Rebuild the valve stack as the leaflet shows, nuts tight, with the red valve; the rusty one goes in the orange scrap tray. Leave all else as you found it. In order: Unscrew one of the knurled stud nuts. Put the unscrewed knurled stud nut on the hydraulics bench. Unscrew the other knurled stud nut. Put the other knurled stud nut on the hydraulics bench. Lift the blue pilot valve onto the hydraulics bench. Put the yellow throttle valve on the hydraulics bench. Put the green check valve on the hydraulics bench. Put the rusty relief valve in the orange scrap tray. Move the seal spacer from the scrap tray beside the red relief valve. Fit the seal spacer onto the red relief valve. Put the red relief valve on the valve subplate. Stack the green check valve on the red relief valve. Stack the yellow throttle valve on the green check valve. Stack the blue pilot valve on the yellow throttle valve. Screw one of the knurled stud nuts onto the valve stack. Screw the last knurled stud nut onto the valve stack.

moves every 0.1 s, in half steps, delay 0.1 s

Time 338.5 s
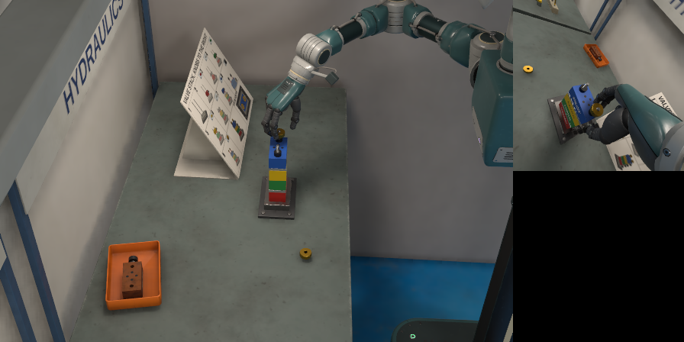C539 R514779638500600500416500445046t515518625i526581626m506577626r490540566l479539560e598730704

R446500449i498494499m500498499e439500454
R482498433i499499500m500501500e457500467
R516494439e482502484
R526496443e490500491
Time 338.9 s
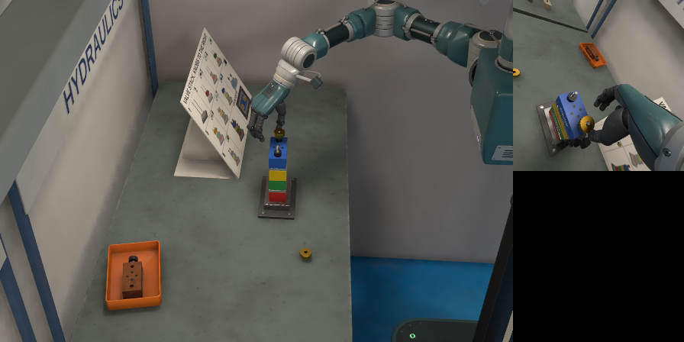C539 R507779631500600501416501446047t508514624i523576625m506576625r490540566l479539560e590729699

R546496458t512505500
R580498485t517510500
R575496521t516513500
R527500554t502503500
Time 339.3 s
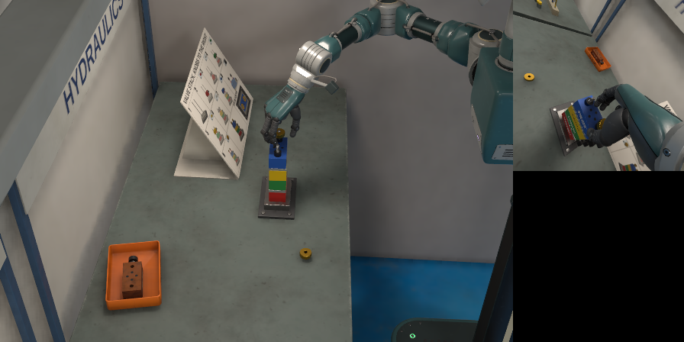C539 R518779625500600500416500445044t517517624i523576625m506576625r490540566l479539560e592729700

R481500566t497499500
R463502569
R452502545t498498500m498492499
R436502497m499494499
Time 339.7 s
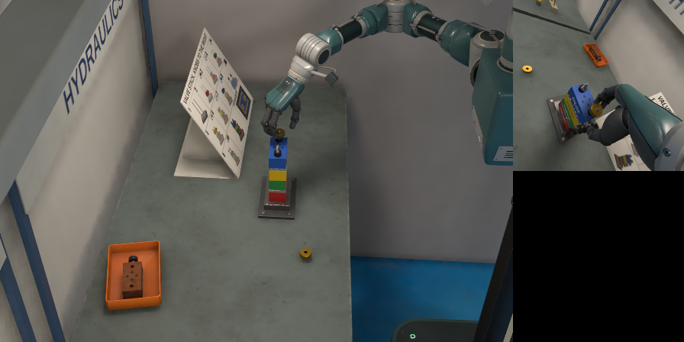C539 R513779638500600500416500445046t516518624i524580626m506577625r490540566l479539560e598730704

R447500448i499495500m500499500e441500455
R482498433i500499500e457492467
R516498439e482496484
R528496444e488500489
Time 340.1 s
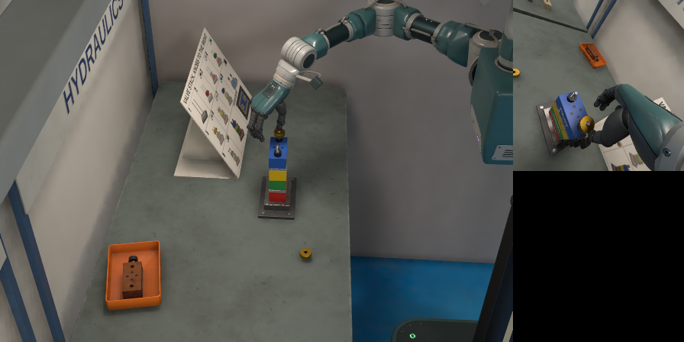C539 R507779630500600501416501446047t505513623i523576626m506576625r490540566l479539560e590729698

R529498464t512505501
R534496504t519506502
R531494525t523511502
R516498525t514511500
